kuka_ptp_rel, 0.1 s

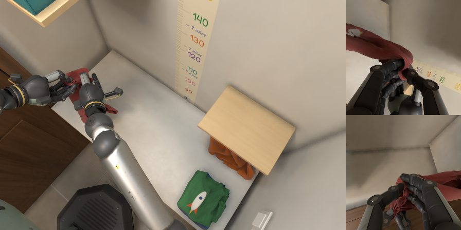R joints 103 35 -81 108 -35 -9 -71, 614 99 505, 51 79 -34, -18 -29 -94, 0, tips 0 -6 142, 23 3 144, 0 12 147, -23 5 145. L joints 148 36 -106 123 -73 -2 -7, 563 124 530, 78 -7 -62, 62 -5 79, 1, tips 0 5 143, 23 -4 145, 0 -13 148, -23 -1 144. Torso joints 746. Base. Camera 450 -357 1176, 30 19 -94, 55 -83 1

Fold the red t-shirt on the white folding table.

R: GRIP(0.0)
L: GRIP(3.6)
L: SET_thumb({thumb_x 0.0, thumb_y 2.2, thumb_z 0.1})
L: SET_index({index_x 0.0, index_y -1.7, index_z 0.2})
L: SET_middle({middle_x 0.0, middle_y -1.0, middle_z 0.0})
L: SET_ring({ring_x 0.0, ring_y -1.1, ring_z 0.4})
